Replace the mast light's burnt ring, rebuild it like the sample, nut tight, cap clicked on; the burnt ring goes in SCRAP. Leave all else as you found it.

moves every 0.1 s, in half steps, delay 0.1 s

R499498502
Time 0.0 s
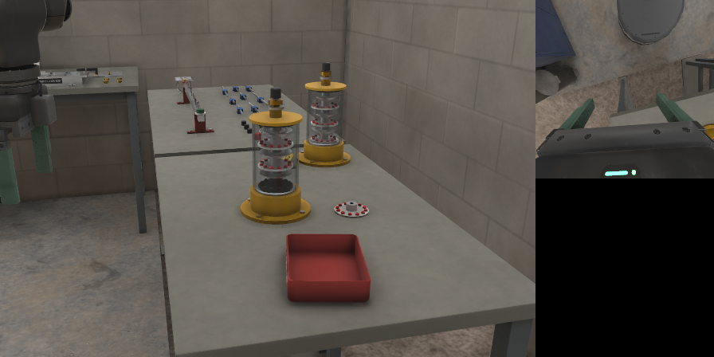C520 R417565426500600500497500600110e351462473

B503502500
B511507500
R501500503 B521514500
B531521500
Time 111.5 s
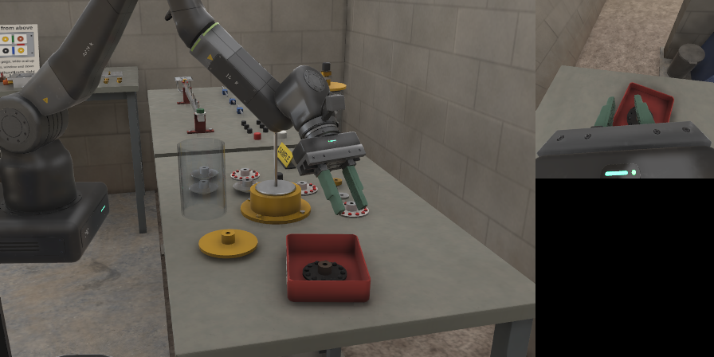C520 R536586456532571437410500456033e449486511

R577444536500508500500
R569454555500506500500
R561464571498506499500
R552474581498506499500
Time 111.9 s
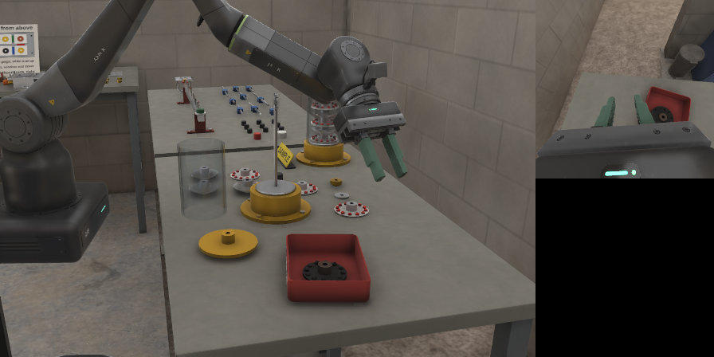C520 R550576464529571436409500459033e455491518

R544484590500506500500
R536490595500506500500
R529494598498506499500
R527498598498506499500
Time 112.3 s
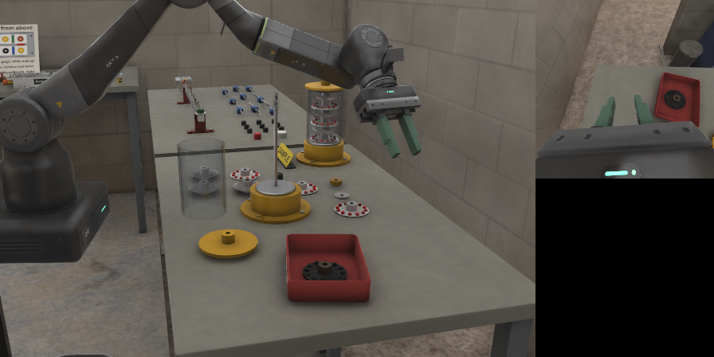C520 R561572483525571434407500464033e461498529

R527500598500506500500
R524502599500504500500
R518508600500504500500
R506520597501506498500
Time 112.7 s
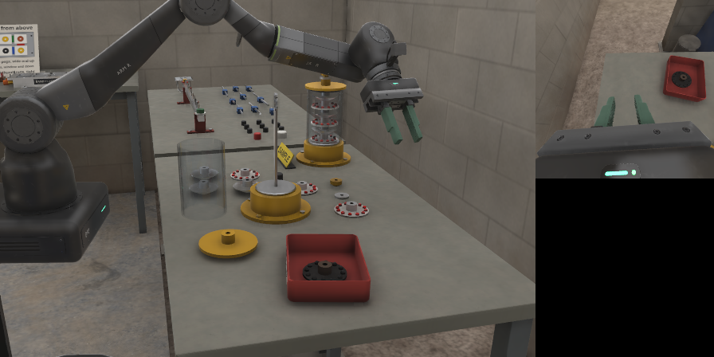C520 R568572508522571433405500468033e466507541

R494534589501508498500
R475548572500508500500
R458562554500508500500
R445570533500506500500
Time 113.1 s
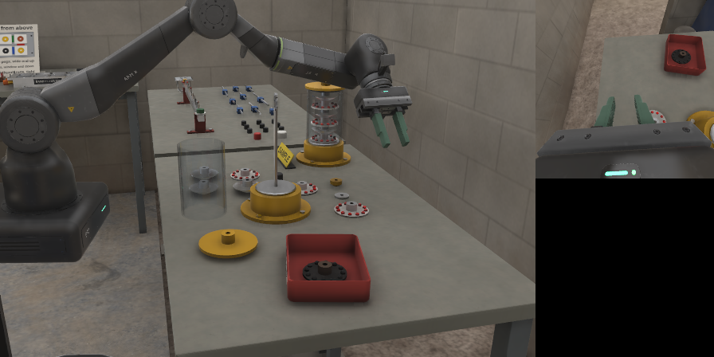C520 R565582527519571432404500474033e468514551

R436576518500506500500
R430576505500506500500
R432572499502506501500
R446558498
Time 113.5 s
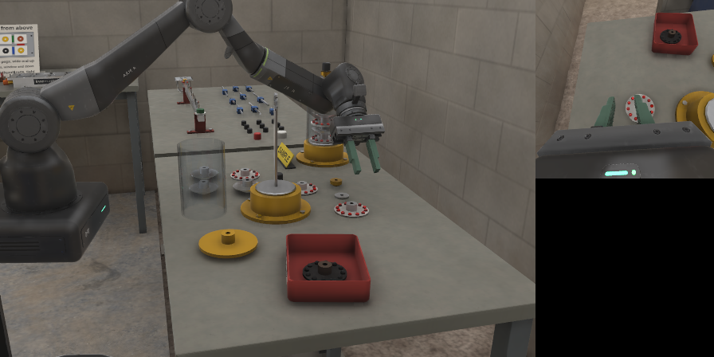C520 R551599530516570431402500478033e465511555

R463540498
R478520497500502500500
hold
hold
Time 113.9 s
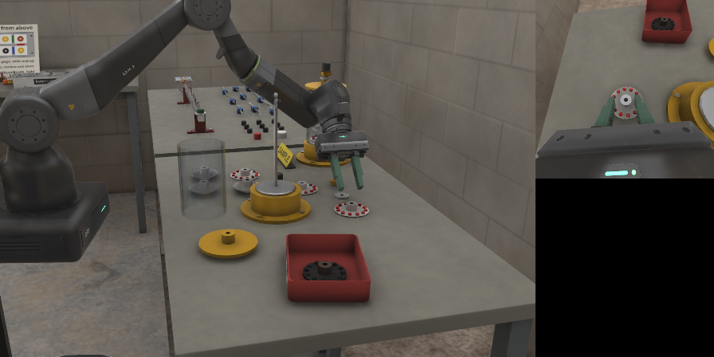C520 R544606530515570430402500480033e464510556

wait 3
R499498497
hold
R499498497
hold
hold
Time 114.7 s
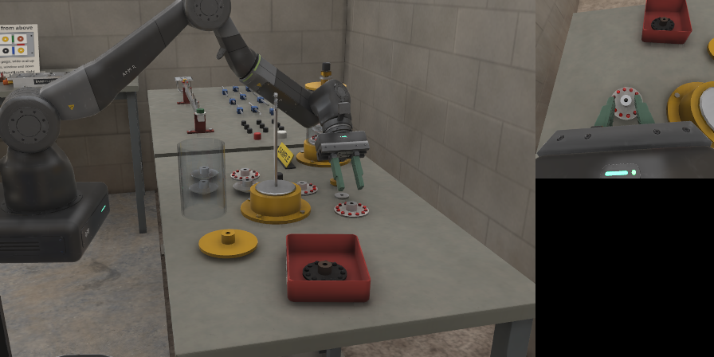C520 R545606530514571431402500480033e464511556

R499512487
R501524477
R501526479
R502522487
R499520490
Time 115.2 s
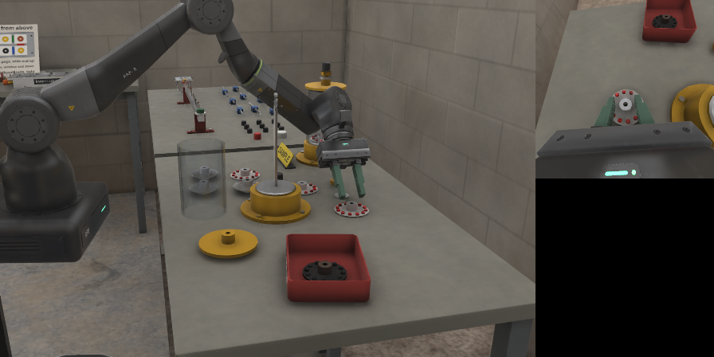C520 R545610527514571431402500480033e466513555

R500518493
R499512497
hold
hold
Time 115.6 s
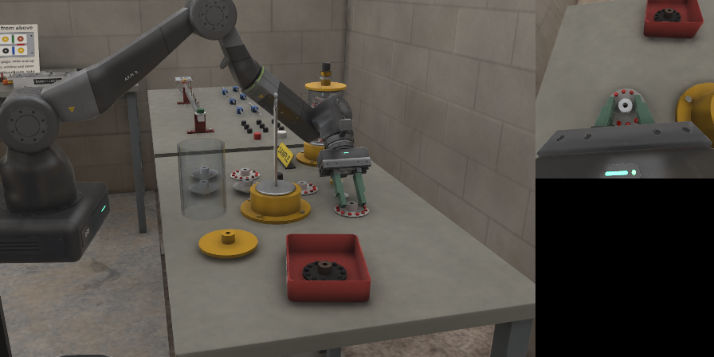C520 R545614525514570430402500480033e467515554

R498498499500500500478
hold
hold
hold
hold
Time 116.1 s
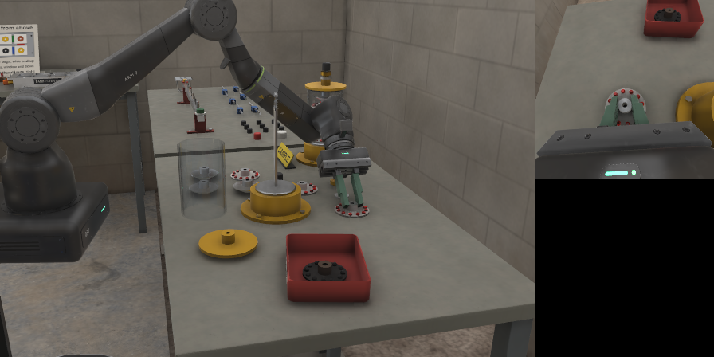C520 R545614525514570430402500480022e467515554

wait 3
R497474498
R497448498
R494430498
R490420501500498500500
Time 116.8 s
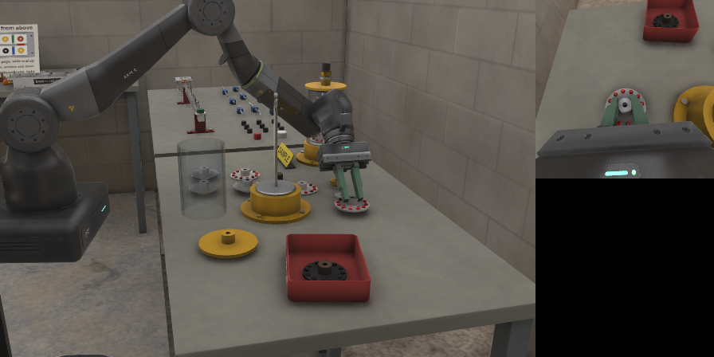C520 R545609525514571431402500480021e466512554

R486410500500496500500
R481402500500496500500
R478396500500496500500
R477394499500496500500
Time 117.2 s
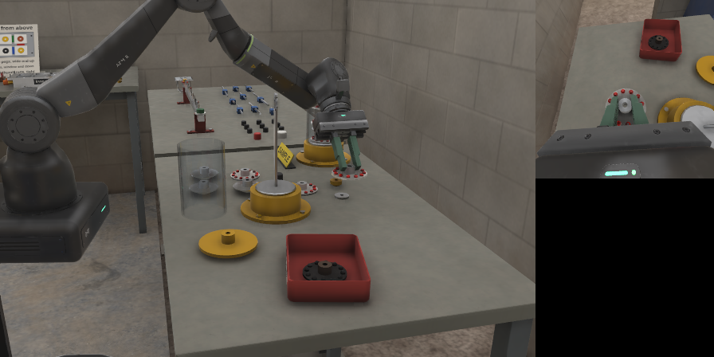C520 R543590525516571431403500477021e457499552

R474392500500496500500
R471394500500496500500
R464396500500496500500
R456400502500496500500
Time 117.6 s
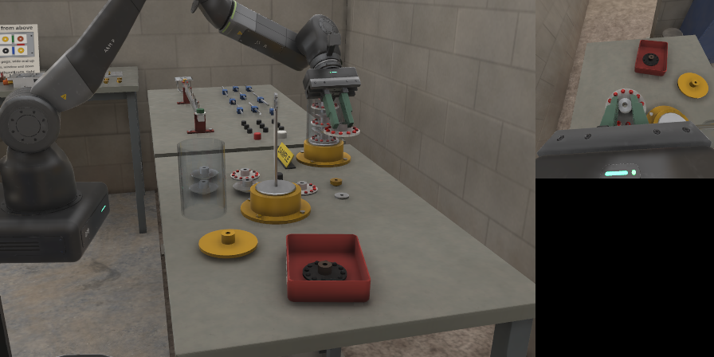C520 R538570526518571432403500474021e446486549

R443408503500494500500
R430420502500494500500
R418444502500494500500
R410472503
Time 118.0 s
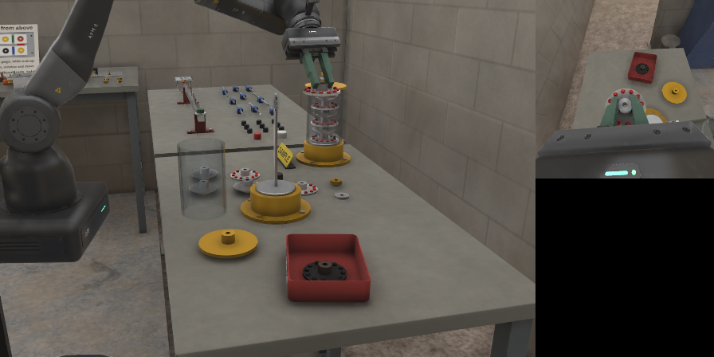C520 R527549526521571433405500470021e429473546

R414496504500498500500
R428510504500496500500
R452522500
R474526500
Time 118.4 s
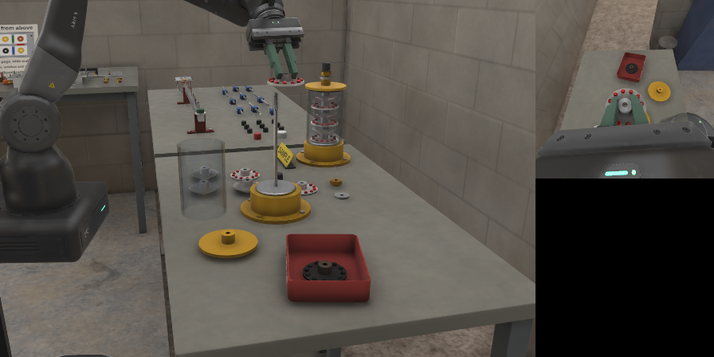C520 R509544527524571433406501467021e414465542

R488518500
R496506499
hold
hold
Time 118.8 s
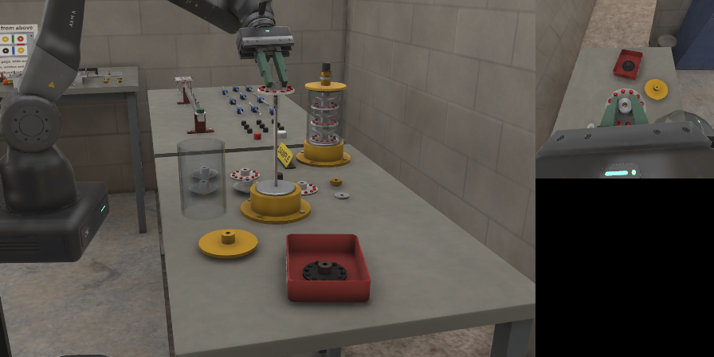C520 R504548528524571434406500466021e413465542

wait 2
R498500499
R498504499
R498510499
R498510499
R498510499502500501500
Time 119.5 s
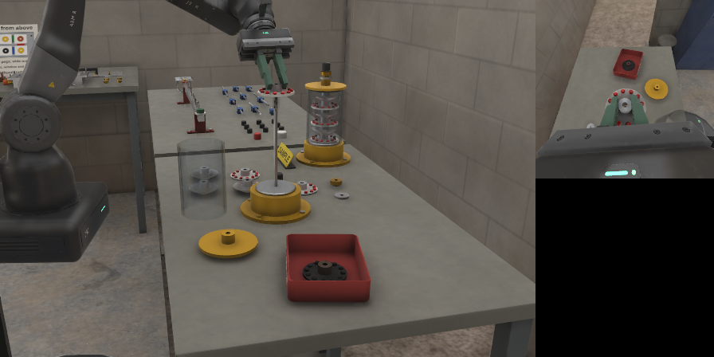C520 R504549528524571434406500466021e413465542

R498510496
R499510494503500502500
R501510496504500501500
R501510496503500499500
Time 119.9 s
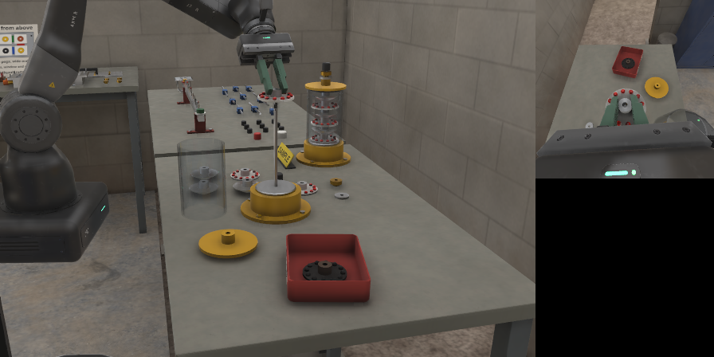C520 R504552527523572435406500466021e414465543

R501510496
R501512496500500500500
R499512494
R499512494
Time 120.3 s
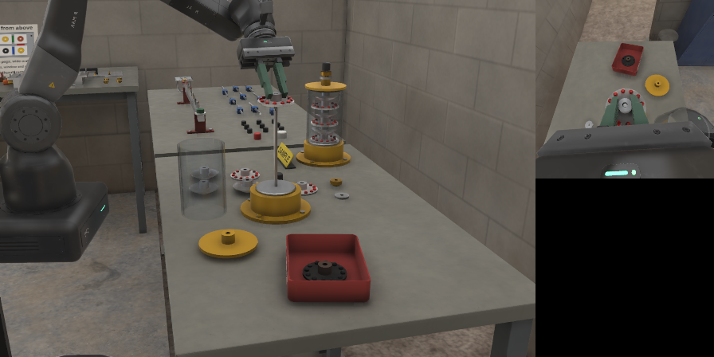C520 R504555528523573436406500466021e415466543

R499510494
R501510496
R501510496
R499512494
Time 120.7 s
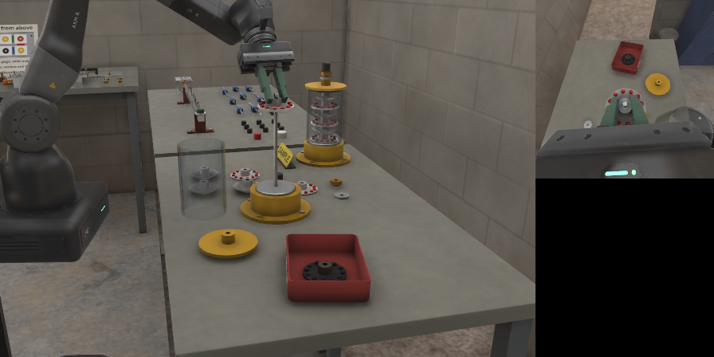C520 R504557528523573436406500466021e416466543

R499508494500500500500
hold
hold
R499518497496500499500
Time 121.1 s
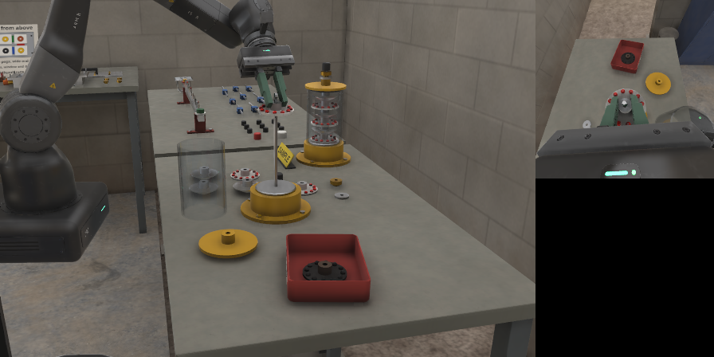C520 R504559528523573436406500466021e417467543

R498538499492500497500
R500560500
R498576499
R499590497
